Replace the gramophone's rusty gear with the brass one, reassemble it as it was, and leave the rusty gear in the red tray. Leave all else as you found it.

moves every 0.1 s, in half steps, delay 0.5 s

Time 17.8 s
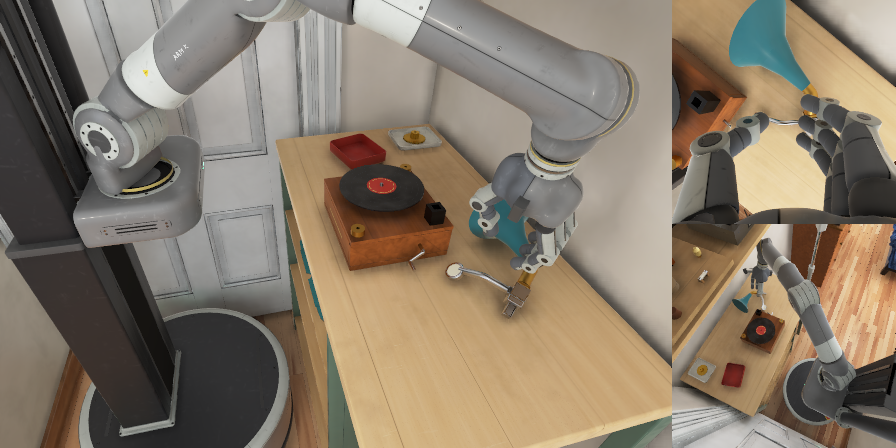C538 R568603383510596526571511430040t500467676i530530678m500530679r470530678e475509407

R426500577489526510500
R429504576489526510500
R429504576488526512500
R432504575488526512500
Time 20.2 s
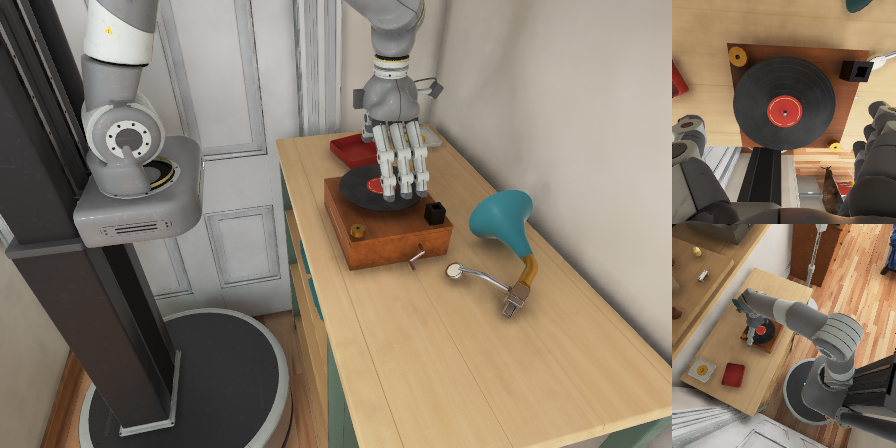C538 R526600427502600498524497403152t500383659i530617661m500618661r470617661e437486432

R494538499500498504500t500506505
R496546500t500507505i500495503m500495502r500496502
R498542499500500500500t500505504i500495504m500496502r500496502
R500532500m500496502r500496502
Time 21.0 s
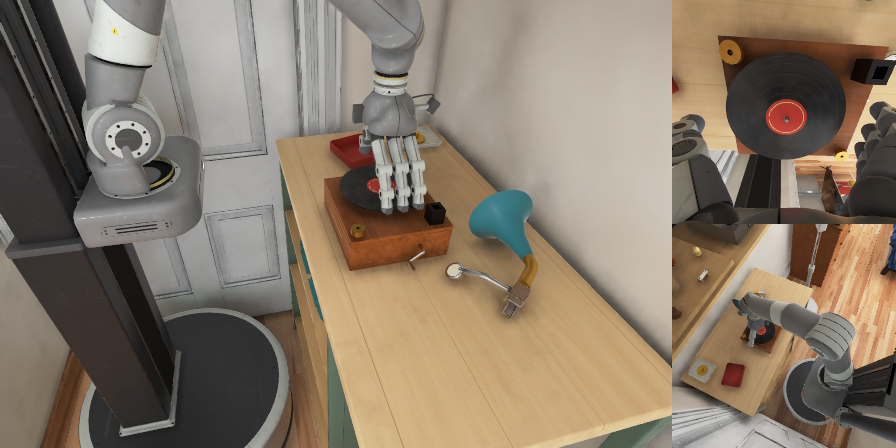C538 R525609427499600498524498403152t500388663i530611664m500611664r470612664e441488434

Rt500499500
Rt500500501i500498502m500498502
Rt500503502i500496503m500495503r500496503
Rt500506504i500496503m500495503r500496503
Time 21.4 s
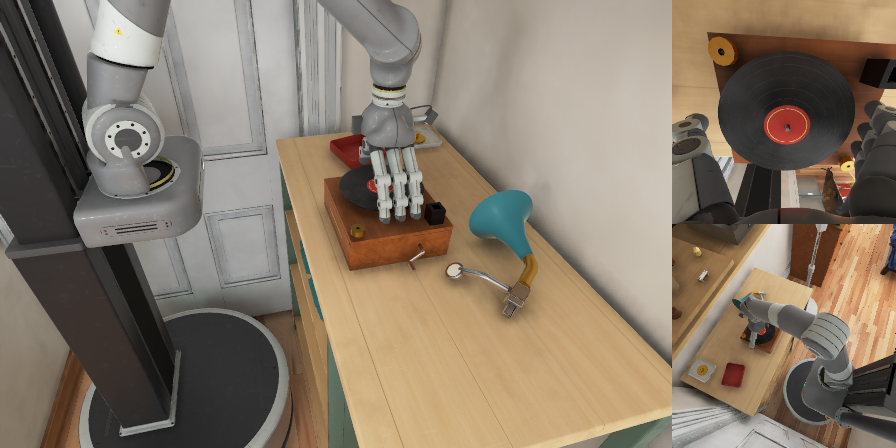C538 R525613427500600498524498403152t500391664i530608667m500608666r470609665e443488435

Rt500506504i500495503m500495503r500496503
Rt500503503i500496503m500497503r500496503
Rt500503502i500496503r500497503
Rt500504503m500497503r500497503
Rt500506504i500496503m500495503r500496503
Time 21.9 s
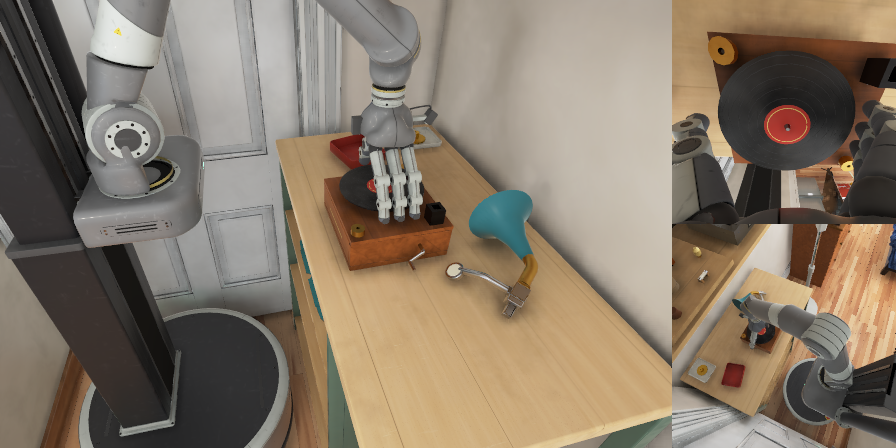C538 R525613427500600498524498403152t500393667i530604669m500604669r470605668e443488435

Rt500504503i500496503m500494504r500494504
Rt500506504i500495503m500499501r500493504
Rt500506503i500495503r500494503
Rt500506503i500494503r500494503
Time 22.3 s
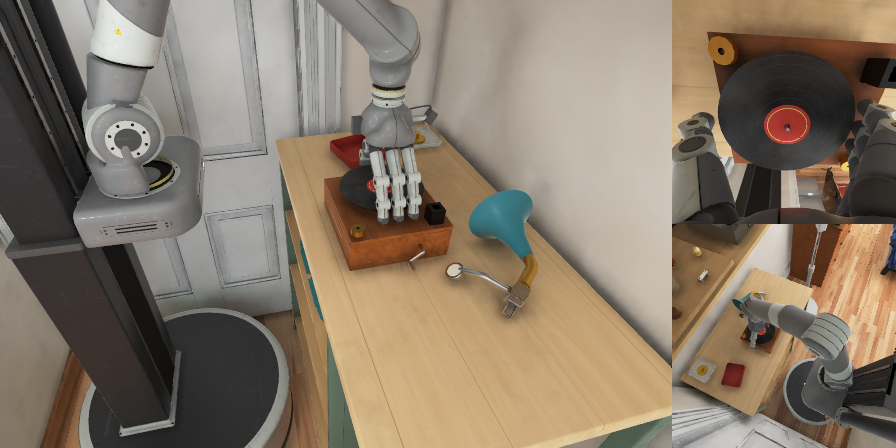C538 R525613427500600498524498403152t500396669i530601672m500602671r470603671e443488435

Rt500503502i500495503m500499500r500495503
Rt500501500i500499500m500495502r500501500
Rt500504502i500498501m500493503r500499500
Rt500509504i500496502m500492504r500497501
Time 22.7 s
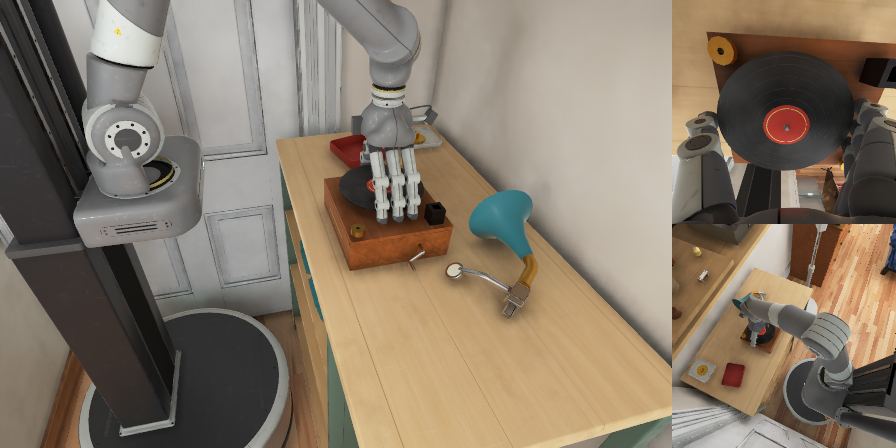C538 R525613427500600498524498403152t500403673i530595675m500601673r470595675e443488435

Rt500509504i500495502r500495502
Rt500509504i500494502m500492504
hold
hold
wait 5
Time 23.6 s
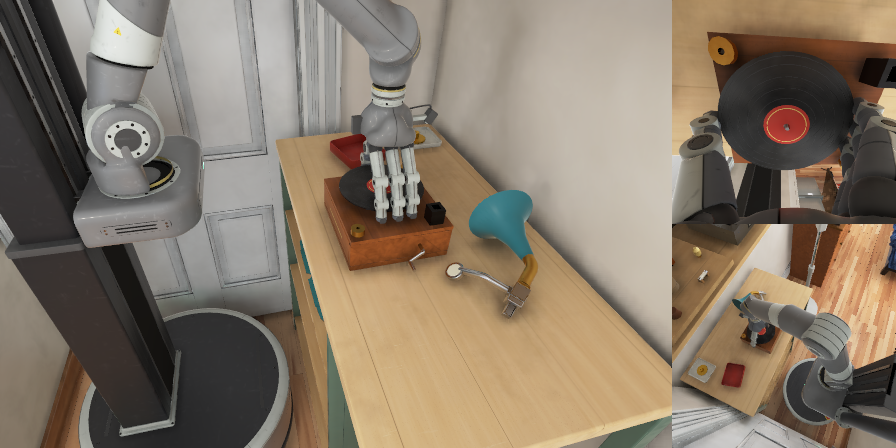C538 R525612427500600498524498403152t500405674i530594676m500599673r470594676e443488435

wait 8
R500492500
R500478500
R501462503
R499452506
R498462525500496500500
R496478549500494500500
R492494571499492502500
R488500585500490500500
R487500588500490500500
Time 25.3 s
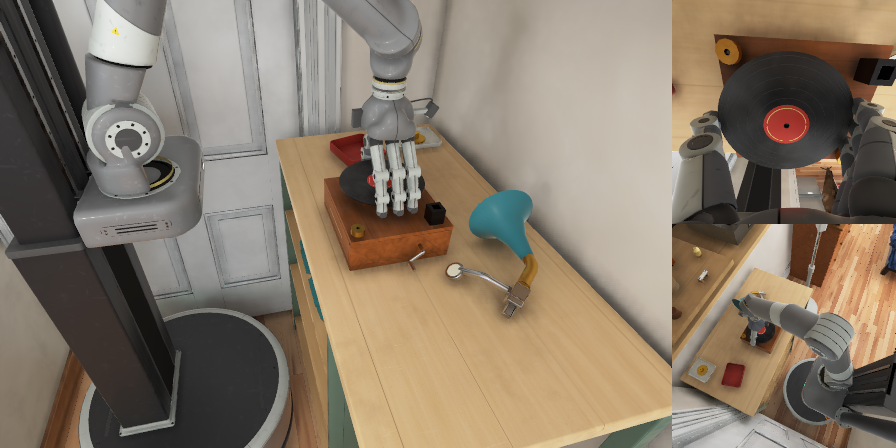C538 R525605428500600498524498403152t500404674i530593676m500599674r470594676e439487433

R487500588500490500500
R489504589502490501500
R489506589502490501500
R489508589500490500500
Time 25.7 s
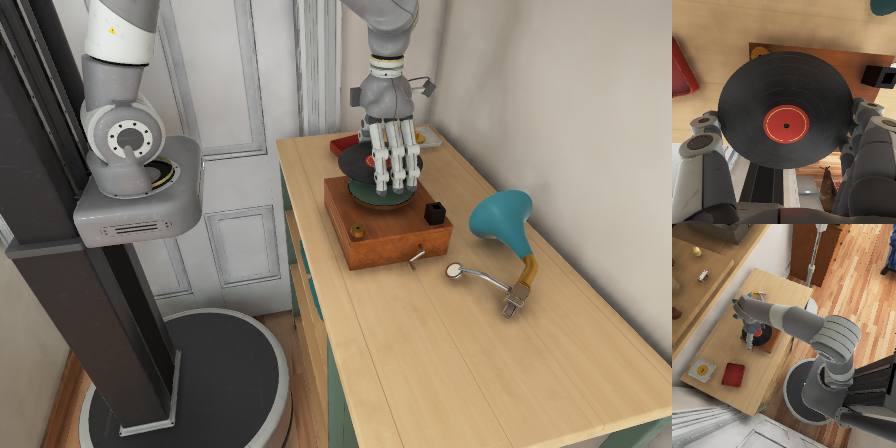C538 R523603442500600498530498405152t500404674i530593676m500599674r470594676e436486435

R489512589500490500500
R488520586503492499500
R489528583503492499500
R490534581500490500500
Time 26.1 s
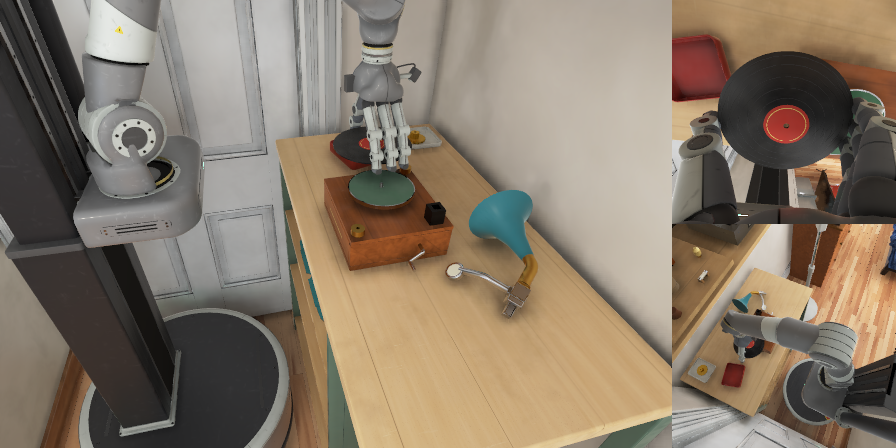C538 R521603459500600498536498407152t500404674i530593676m500599674r470594676e436487440

R489540578500490500500
R488542576503492499500
R489540568503494499500
R495544546500494500500
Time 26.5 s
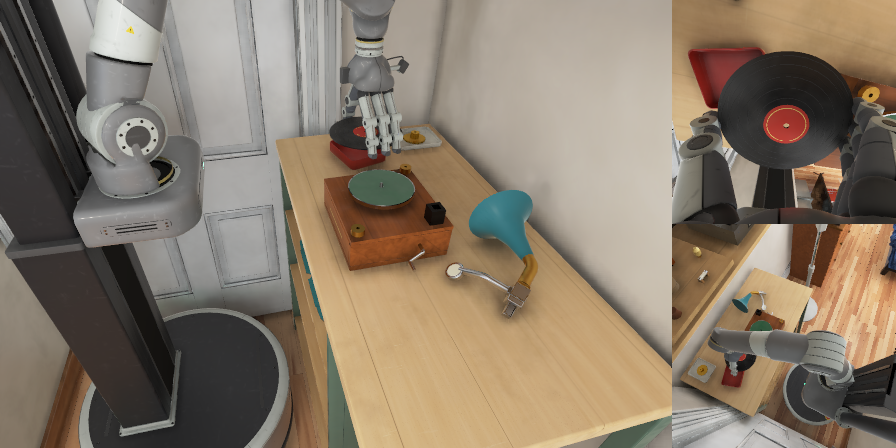C538 R518608481500600498543498410152t500404674i530593676m500599674r470594676e439490448

R499548522
R499530506
R498508499503500499500
hold
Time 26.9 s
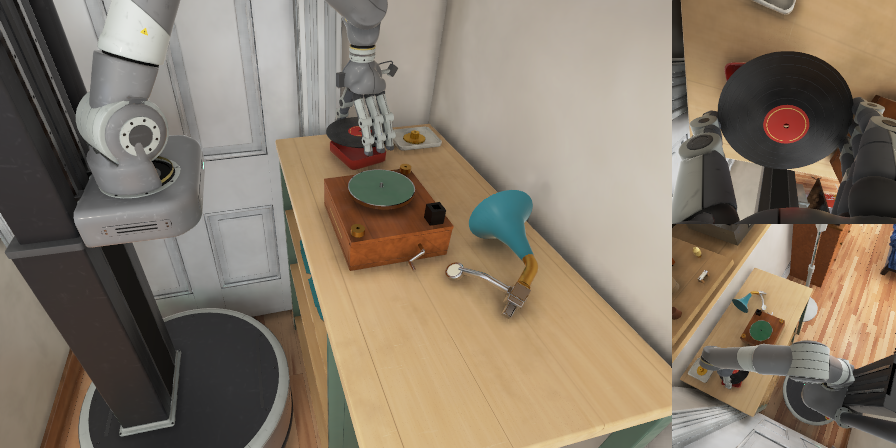C538 R516617498500600498549498413152t500404674i530593676m500599674r470594676e443495457

hold
hold
hold
hold
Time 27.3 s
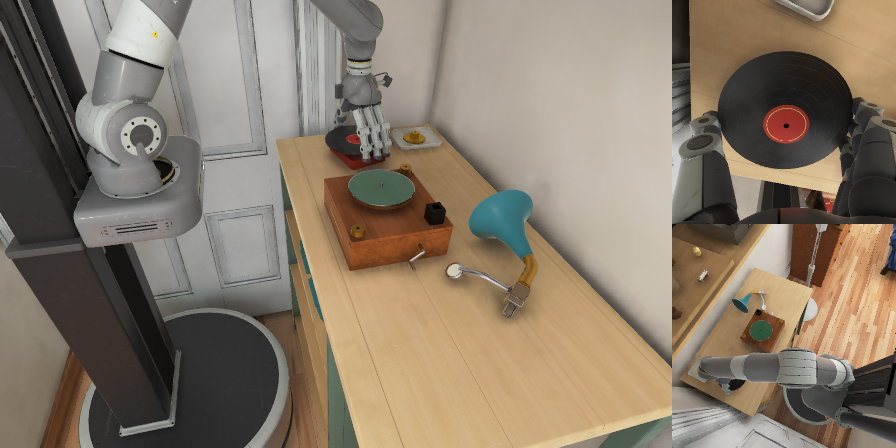C538 R516624501500600498550498414152t500404674i530593676m500599674r470594676e445498461

R504512500
R506522501497500501500
R504522500
R502514501
hold
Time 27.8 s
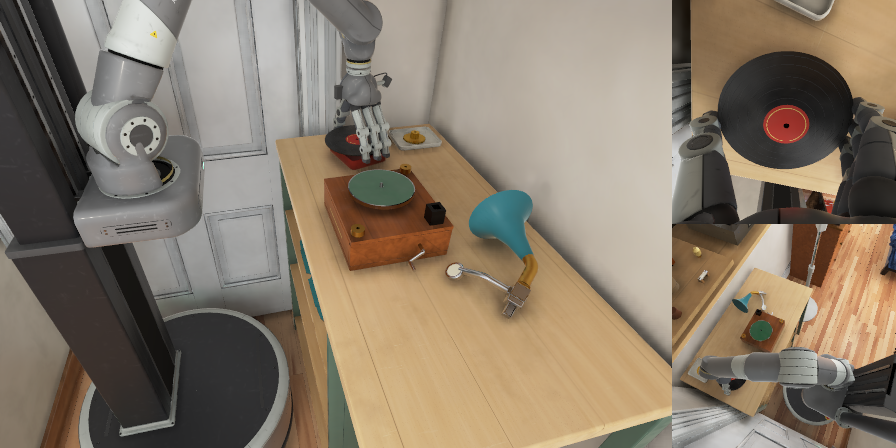C538 R516623500500600498550498414152t500404674i530593676m500599674r470594676e445498460

hold
hold
R499500497t500504502i500497501m500496502r500499501
Rt500501500i500500501m500500501r500500501
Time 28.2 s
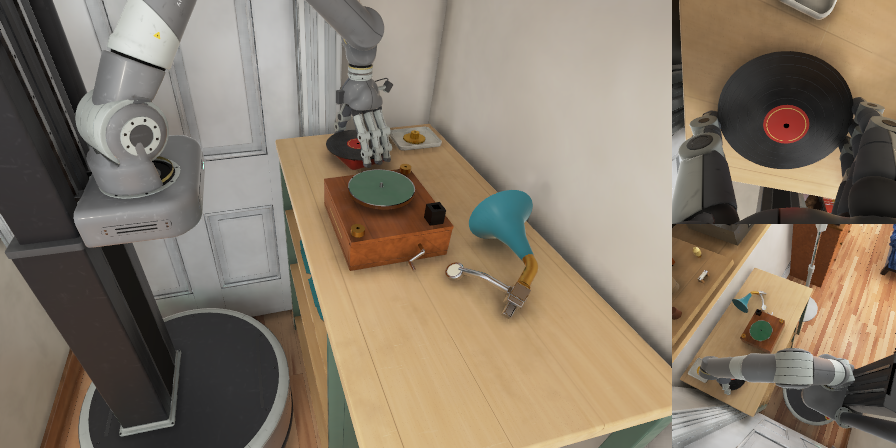C538 R517628501500600497550497414152t500404674i530593676m500599674r470594676e447500463

Rt500499499i500502499m500502499r500501499
Rt500497498i500503498m500503498r500502498
Rt500496498i500504497m500503497r500504497
Rt500491494i500508494m500507494r500509494
Rt500492495i500507496m500503497
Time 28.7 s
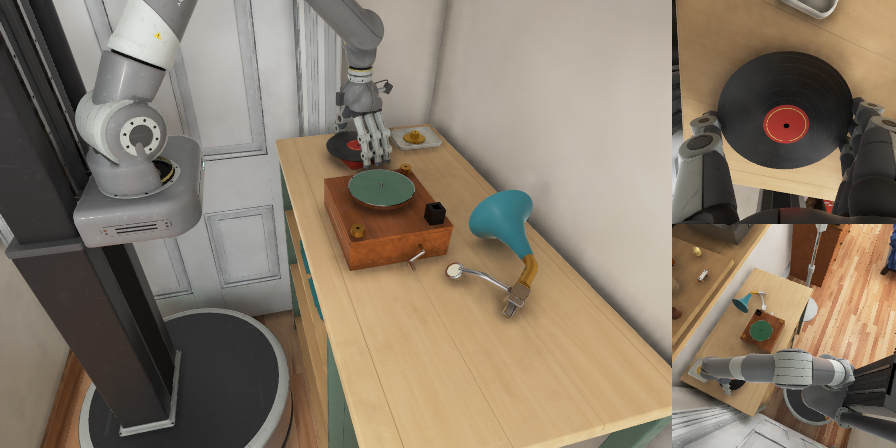C538 R516628500500600497550497414152t500404674i530593676m500599674r470594676e447500463

Ri500505497
hold
Ri500501499m500499501
R500490500
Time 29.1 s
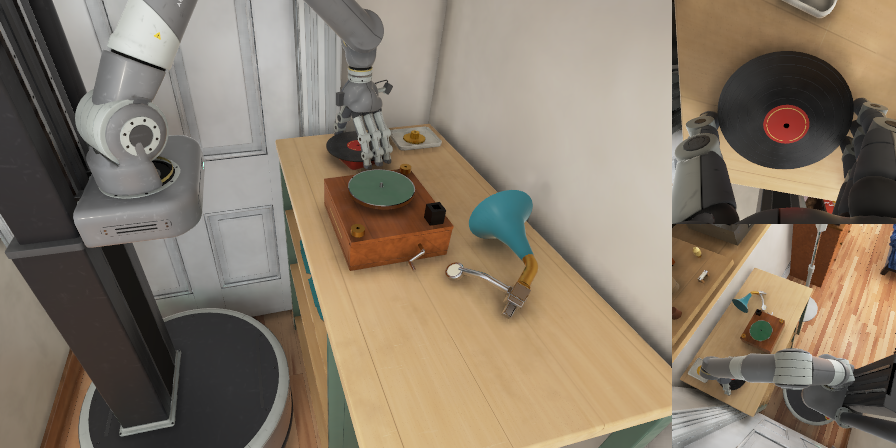C538 R516628500500600497550497414152t500400672i530598673m500603671r470598673e447500463

R500470500
R500458500i500501500
R500458500
R500470500
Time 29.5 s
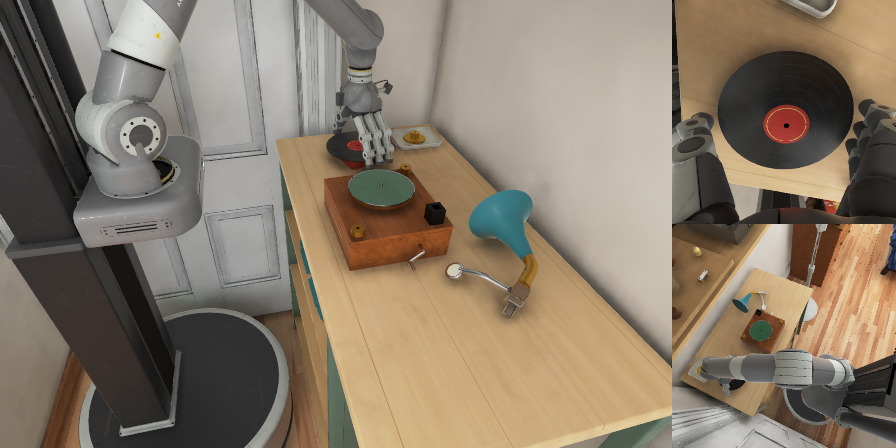C538 R516628500500600497550497414152t500394668i530603670m500605669r470604670e447500463

hold
R500498500
hold
hold
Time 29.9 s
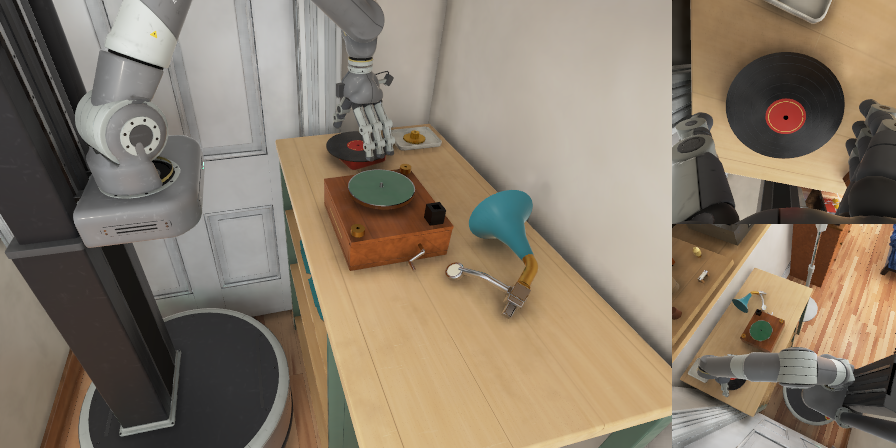C538 R516619500500600497550497414152t500394667i530604670m500604670r470604670e445497460

R502488477500504500500t500509506i500490506m500491506r500492506
R506474452500506500500t500513508i500486508m500487508r500488508
R510462430500510500500t500513508m500487508r500487508
R511458417500512500500t500511504i500497501m500496501r500494502
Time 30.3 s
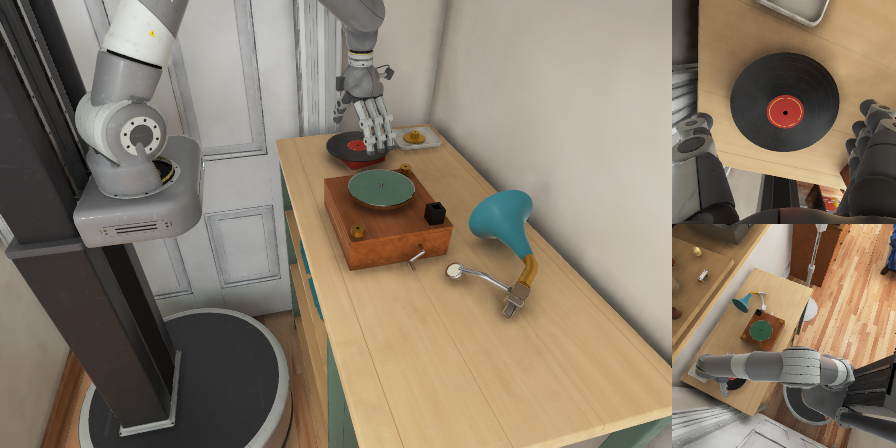C538 R516619500500600497550497414152t500394667i530604670m500604670r470604670e444497460

R511458413500512500500t500504502i500501500m500499500r500497501
R512458409500512500500t500500501i500499501m500496501r500496501
R512466409500514500500t500503500m500494502r500495501
R512474405500514500500t500503501i500495502
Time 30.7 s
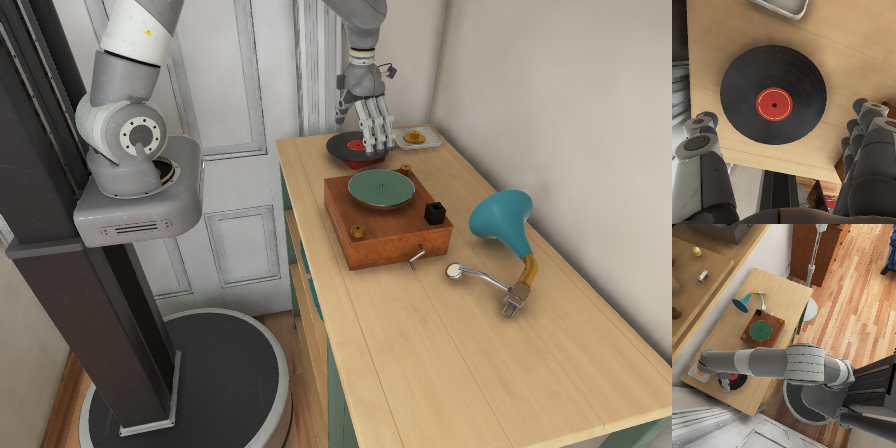C538 R518614491500600497546497411152t500403674i530593676m500594676r470594676e442494454

R513484403500514500500t500505500i500494501
R511490402500514500500t500502501i500498501m500498501r500499501
R513496403500514500500t500501500i500498500m500499500r500500499
R514498401500514500500t500502501m500498501r500498501
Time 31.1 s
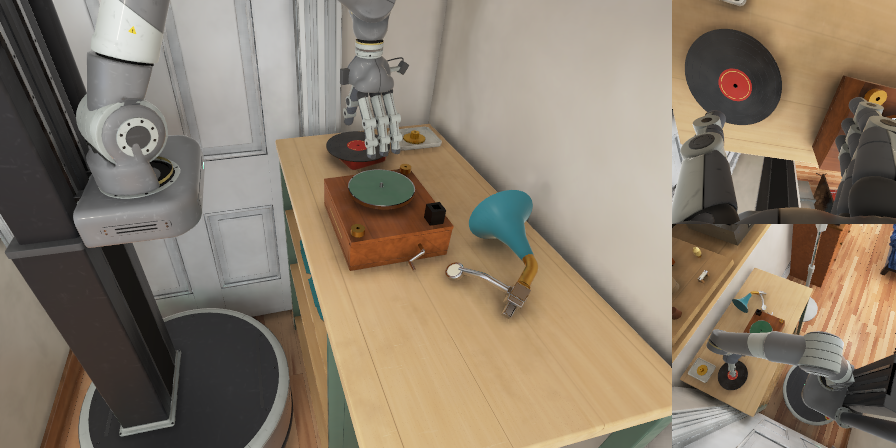C538 R520604469500600498536498407152t500408676i530592678m500588678r470588678e438489444

R513500403500514500500t500506502i500496501m500497501r500496501
R511500406498514499500t500500499i500499499m500501499r500501500
R509500425498510499500t500501500i500499500m500499500r500499500
R507500446500508500500t500497498i500501499m500502499r500502499
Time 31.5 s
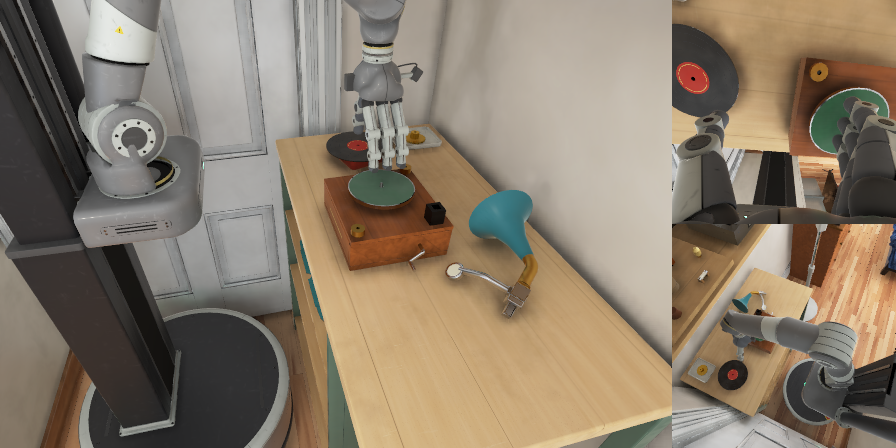C538 R522602450500600499527499404152t500411677i530588678m500586679r470586678e436486437

R504500471
hold
hold
hold
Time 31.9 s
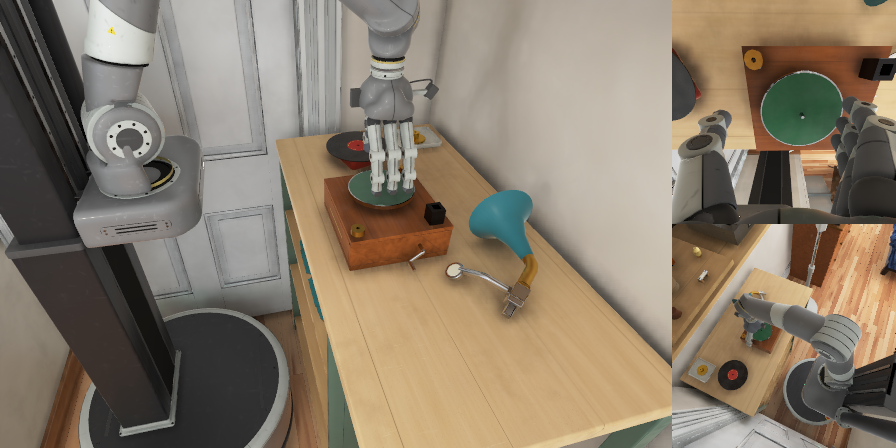C538 R525602430501600499518499402148t500414677i530585678m500585679r470585679e437486432

hold
hold
hold
R498522499
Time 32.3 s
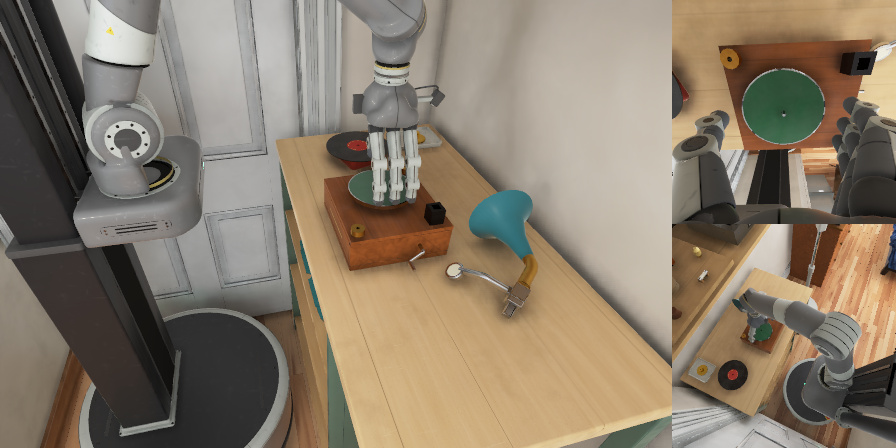C538 R525602426500600499516499401151t500412676i530586678m500586678r470586678e438486432

R499542497
R501544498499500502500
R500530500e515508515
R499514502
hold
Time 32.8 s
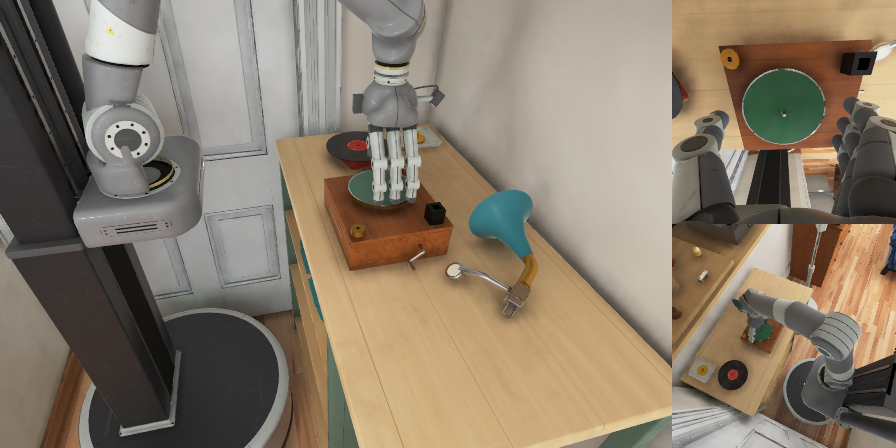C538 R525604426501600499516499401151t500411676i530586678m500586678r470586678e439487432

hold
Rt500505500i500495500m500496500r500496500
R500500500t500506500r500495500
Ri500495500m500496500r500495500
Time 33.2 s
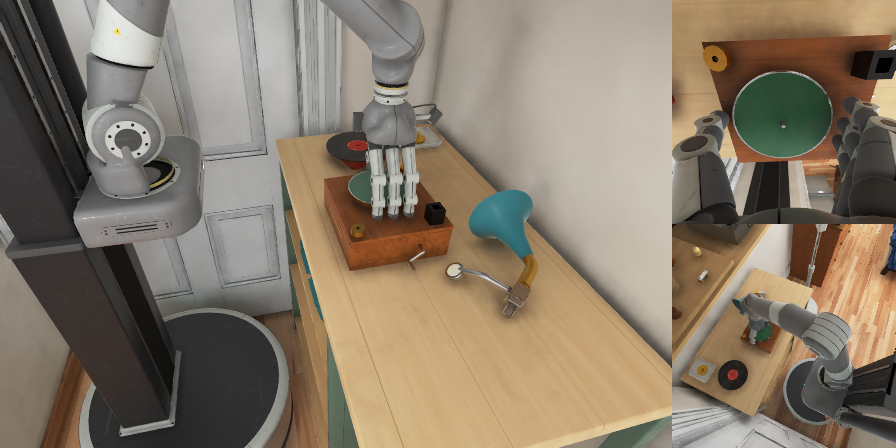C538 R525611426500600498516499401151t500411676i530586678m500586678r470586678e443488435

Rt500503500i500495500m500496500r500495500
Rt500502500i500495500m500496500r500495500
Rt500503500i500495500m500496500r500495500
Rt500503500i500495500m500496500r500496500
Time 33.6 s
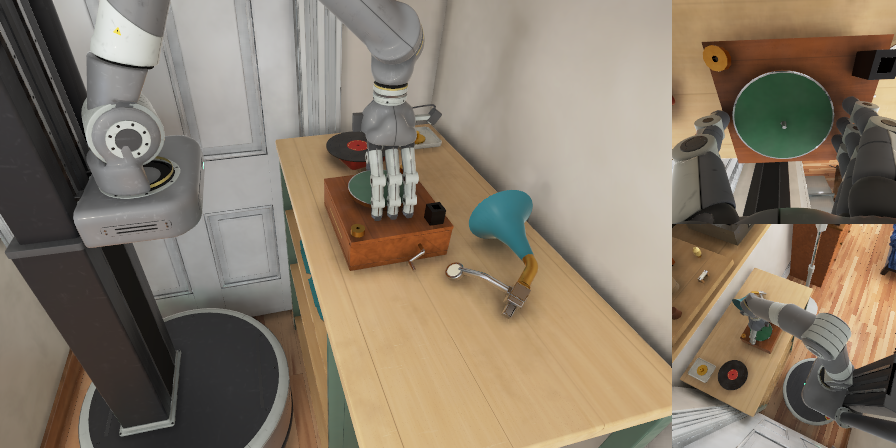C538 R525611426500600498516499401143t500416676i530582678m500582678r470582678e442488435

Rt500503500i500495500m500496500r500496500
Rt500503500i500495500m500496500r500495500
Rt500500499i500495500m500501500
Rt500498500i500495500r500495500
Ri500495500r500495500
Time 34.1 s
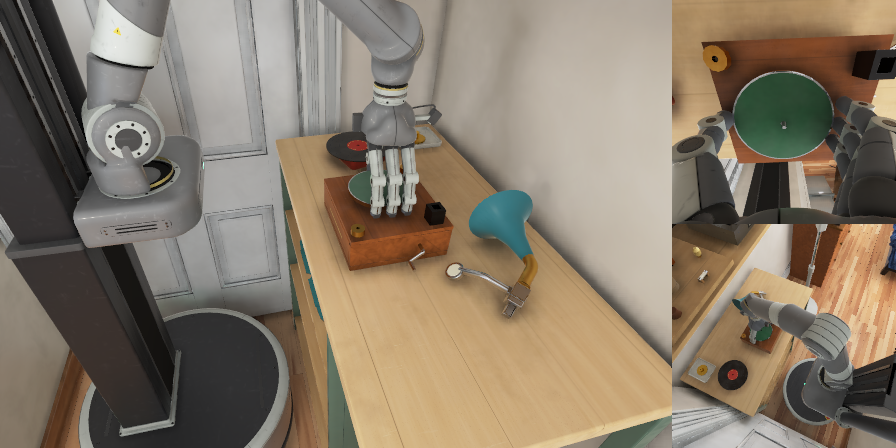C538 R525611426500600498516499401133t500420676i530574678m500576678r470574678e443488435

Ri500500501r500495500
Rt500506501i500498500m500499500r500499500
Rt500513502i500495501m500496501r500497501
Rt500518502i500492500m500492501r500493501
Rt500518502i500491501m500492501r500491501
Ri500489501m500491501r500489501
hold
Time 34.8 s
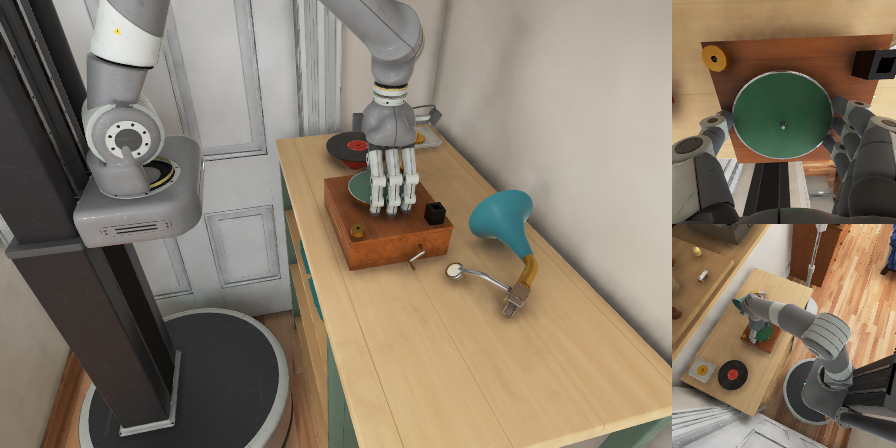C538 R525611426500600498516499401135t500419676i530570678m500577678r470569678e443488435

hold
Rt500517502
hold
hold
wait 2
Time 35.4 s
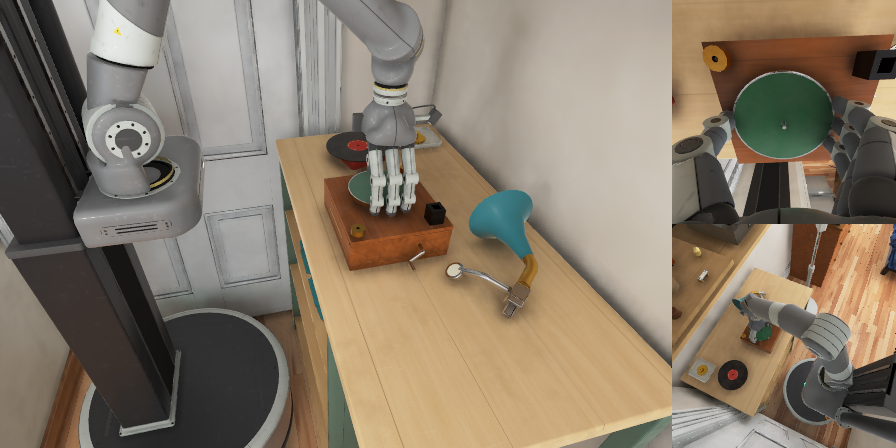C538 R525611426500600498516499401129t500423676i530569678m500575678r470569678e443488435

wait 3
R500498500
R500488500
R500474500
R500454500
R502440501
R511446505500502500500
R525466509500504500500
R552490521500506500500
R574506531500508500500
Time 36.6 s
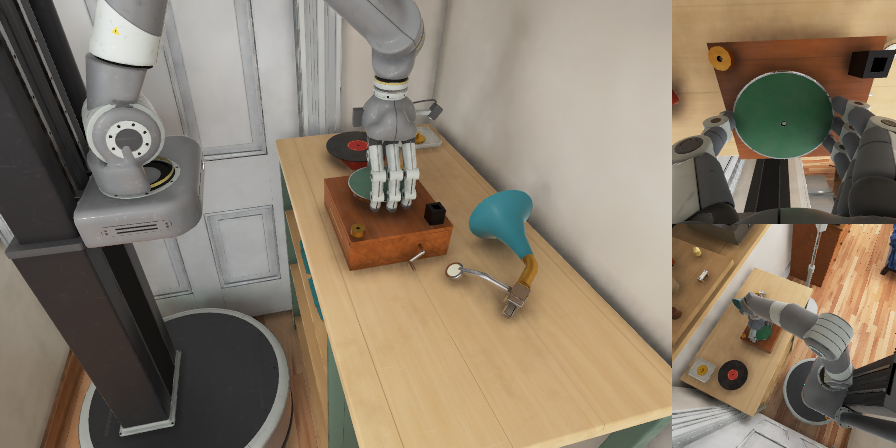C538 R525604426500600498516498401129t500423676i530569678m500575678r470569678e440487434

R585516536500508500500
R587518537500508500500
R587524537500508500500
R585530536501510498500
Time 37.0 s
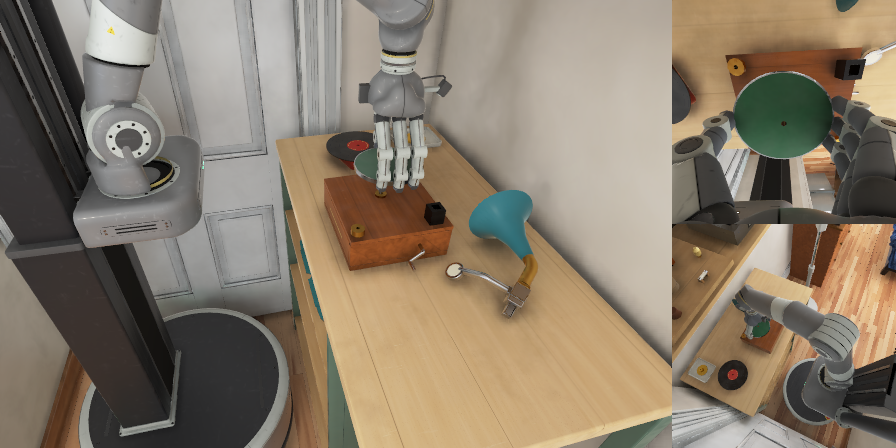C538 R531598428500600499513499401129t500423676i530569678m500575678r470569678e441488435

R581540534501510498500
R576546530499508497500
R567562526499506497500
R552574521501506498500
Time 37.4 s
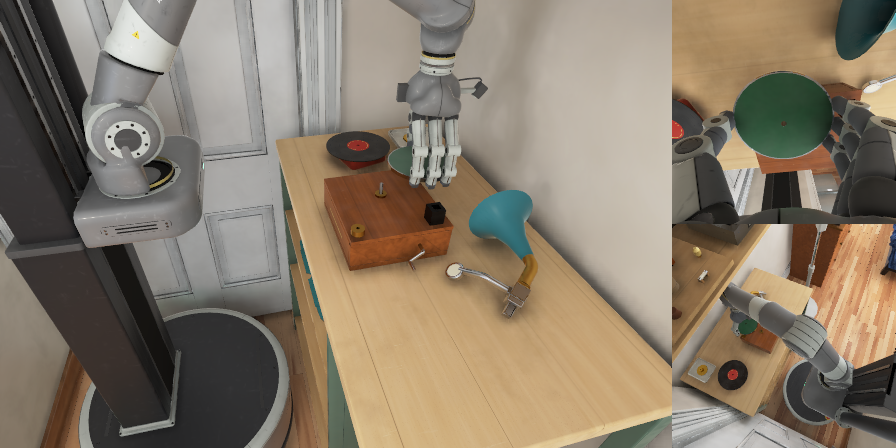C538 R550602436499600498507498400129t500423676i530569678m500575678r470569678e459498442

R532578512
R517570506502502496500
R507550503
R502530501
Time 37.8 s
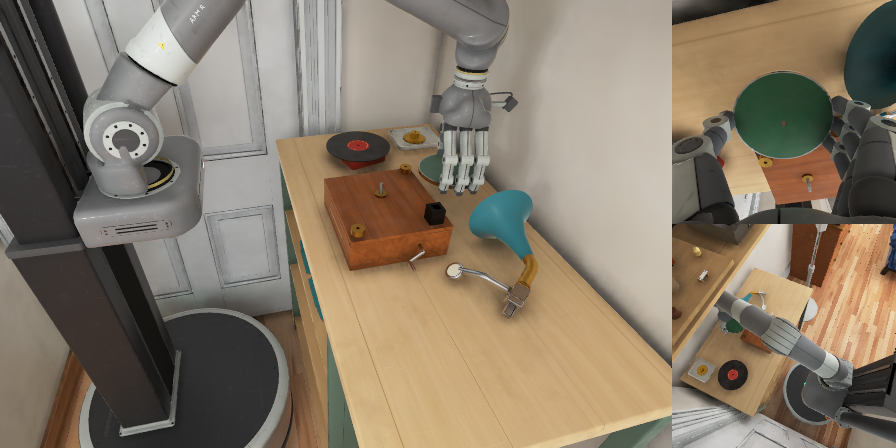C538 R567614443499600497500497400129t500423676i530569678m500575678r470569678e474513448

R500512500
hold
hold
R498502499t500508502i500495501m500496501r500495501
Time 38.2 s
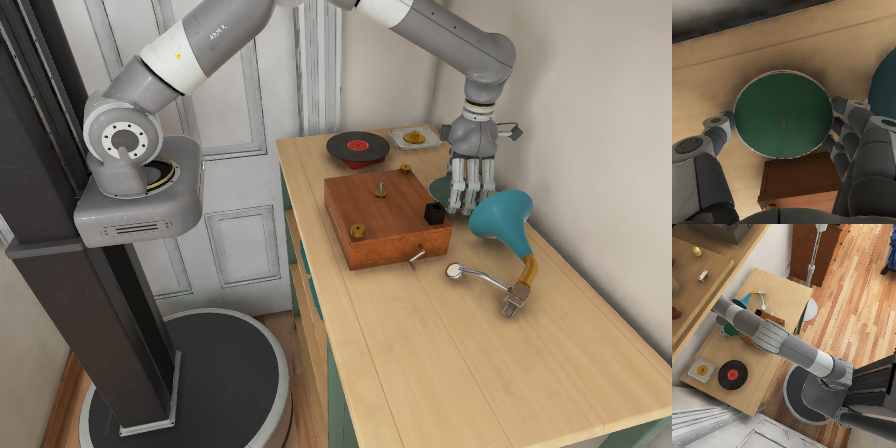C538 R572630445499600498498498400129t500423676i530569678m500575678r470569678e481522449

Rt500499500i500500501m500500501r500500501
Rt500499500i500502500m500502500r500502500
R500500500t500498500i500503500m500503500r500503500
Rt500497500i500504500m500504500r500504500
Rt500493500i500511500m500508500r500511500
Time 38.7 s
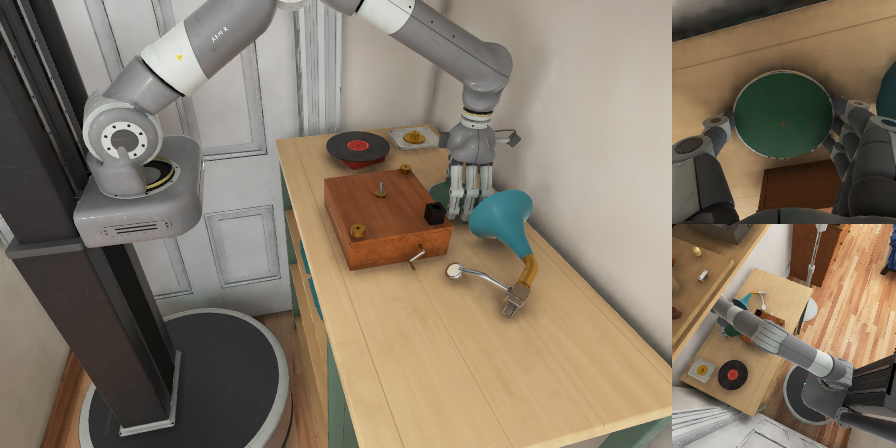C538 R572631445500600499498499400129t500423676i530569678m500575678r470569678e481522449

Rt500493500m500505500
Rm500501500
Rt500497500
hold
hold
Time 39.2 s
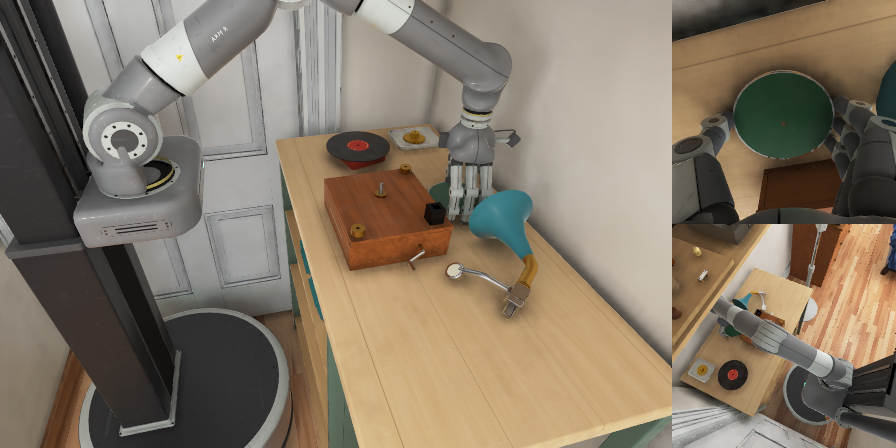C538 R572631445500600498498498400139t500418676i530575679m500581678r470575679e481522449

Rt500501500
hold
hold
R500486500
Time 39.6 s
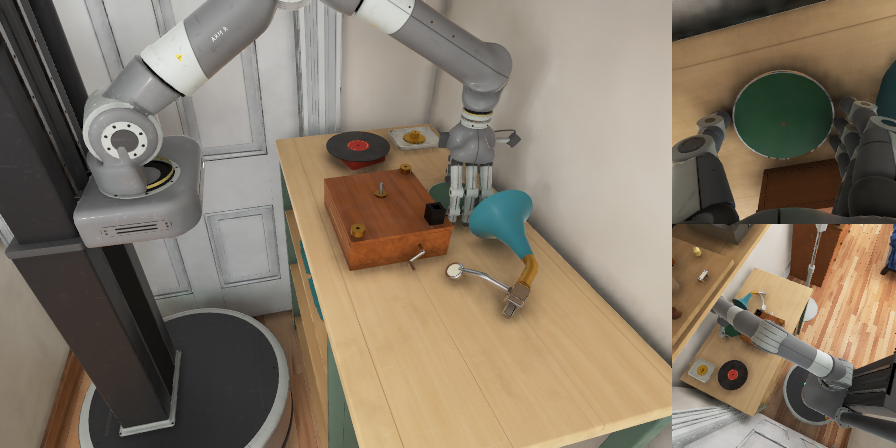C538 R572631445500600499498499400146t500413676i530582678m500582679r470582678e481522449

R500464500t500501500
R500442500t500502500
R500428500
R500422500
R500422500
R500428500
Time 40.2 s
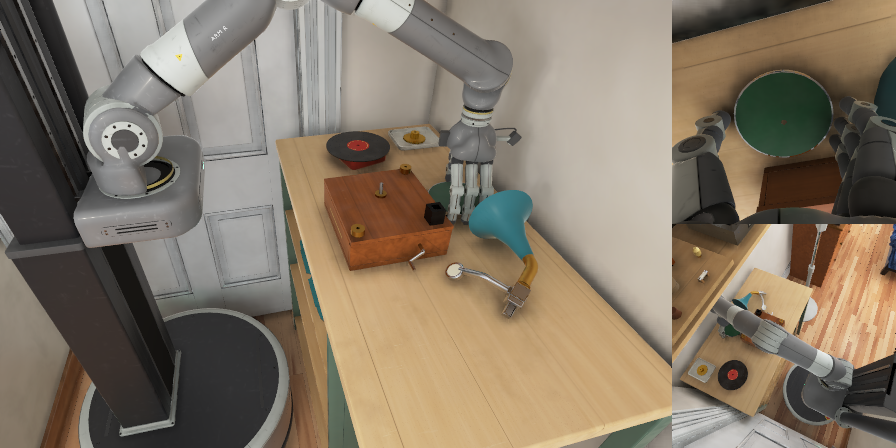C538 R572627445500600498498498400145t500414676i530582678m500582679r470582678e480521449

R500440500
R500462500
R500484500
hold
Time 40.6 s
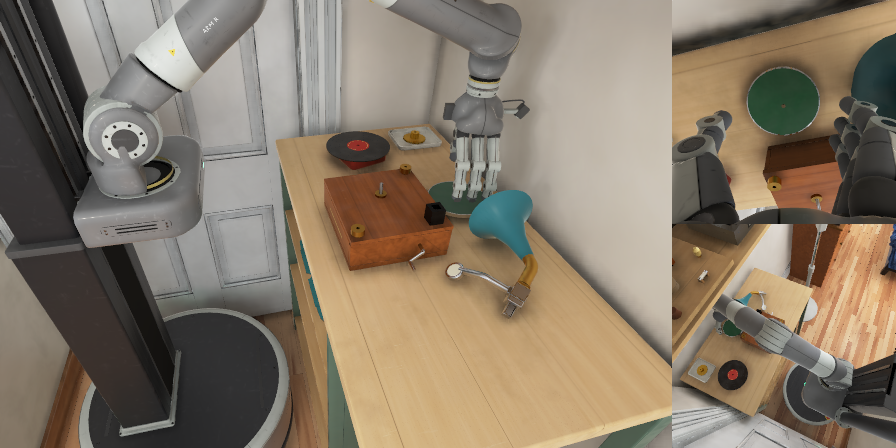C538 R572610445500600498498498400143t500416676i530582678m500582679r470582678e477515448

hold
hold
Ri500503499r500503499
Rt500497501i500512496m500503500r500514496
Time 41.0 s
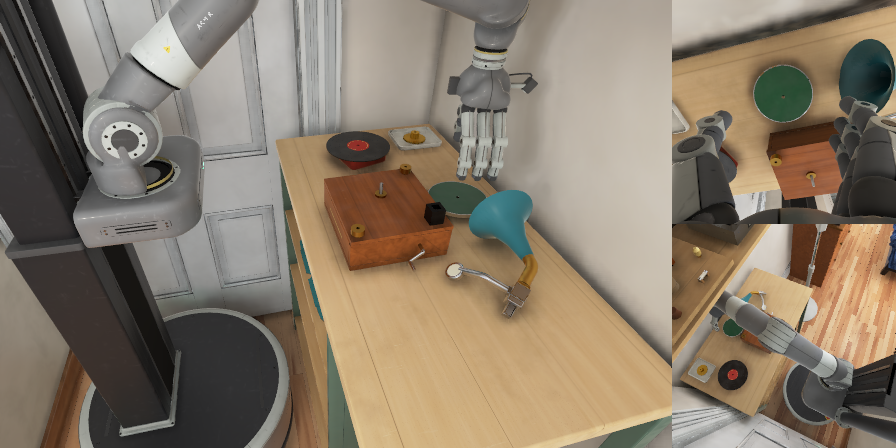C538 R572601445500600498498498400143t500416676i530582678m500582679r470582678e475513447

Rt500494501i500524491m500506500r500527490
Rt500493500i500534485m500507500r500529487
Rt500494500i500528486m500506500r500528484
Ri500517489m500503500r500519487
Ri500509492r500512491
Rt500501500
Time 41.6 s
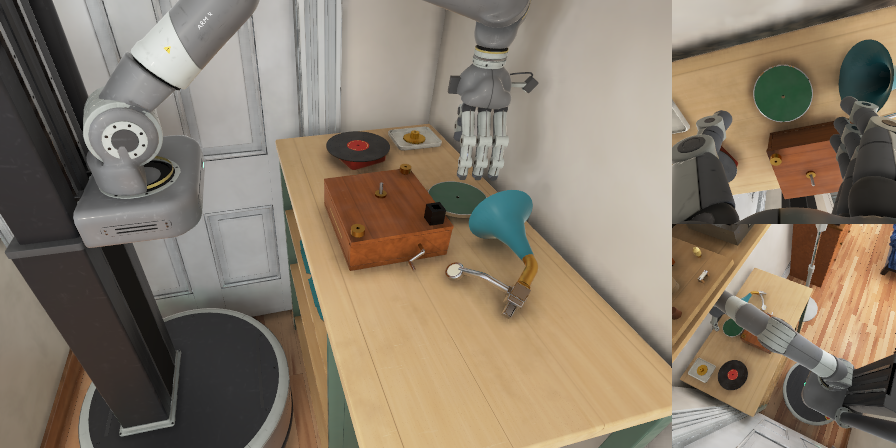C538 R572601445500600498498498400146t500414676i530588677m500584678r470589676e475513447

Ri500503497
R497498497500502500500t500509500i500506495m500491500
R492492494500506500500t500511499m500488500
R487488490500510500500t500510499m500489499
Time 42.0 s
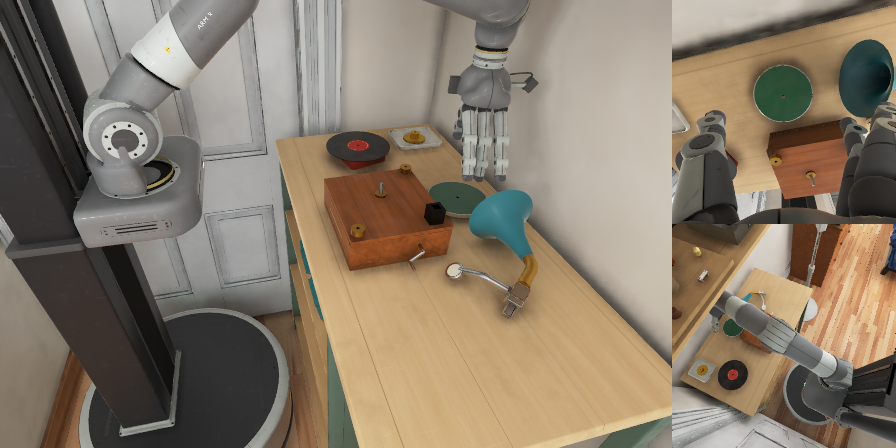C538 R572601445500600498498498400152t500406676i530619662m500591678r470622659e475513447

R482486486500514500500t500509499m500490499
R480490480500518500500t500507499m500489499
R477492479500520500500t500507500m500488500
R475496478500520500500t500507500m500488500
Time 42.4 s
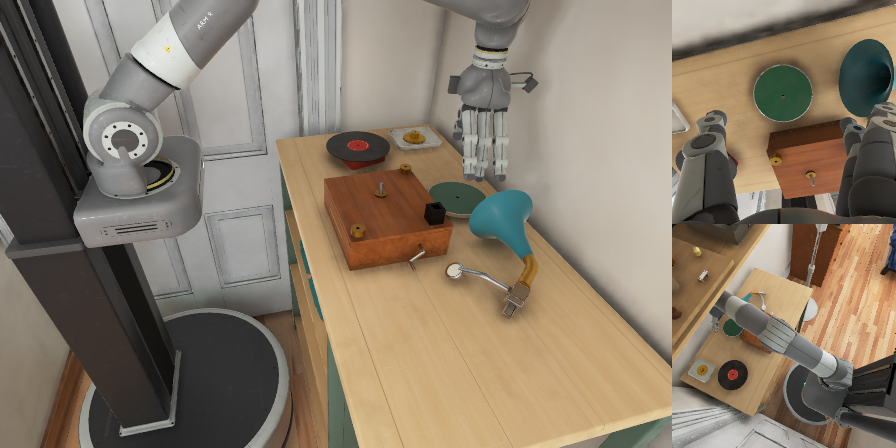C538 R572601445500600498497498400151t500412677i530620662m500586679r470624657e474513447

R471500476500522500500t500507500m500487500
R470502474500524500500t500507500m500488500
R470502474500526500500t500508499m500488500
R470502474499526502500t500508499m500488500
